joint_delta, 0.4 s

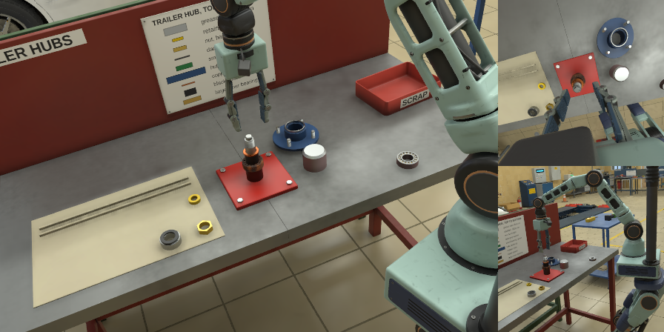R joints -11 29 -2 86 1 64 23, 563 88 1033, 1 0 -100, -25 -97 0, 56. Torso joints 358. Base. Camera -215 567 1619, 68 -39 -62, -59 -80 -13

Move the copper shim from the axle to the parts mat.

R488537504545502419514500 B500500500
